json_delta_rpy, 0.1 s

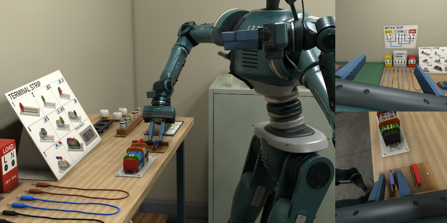R 348 -228 40, 33 59 -73, 87 -49 -1, 26. L 371 465 457, 91 -41 -7, -41 -87 -26, 110. Base. Camera 841 1571 602, -28 -93 -24, -96 29 -2

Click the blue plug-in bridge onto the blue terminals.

{"right": {"grip": 0.00}}
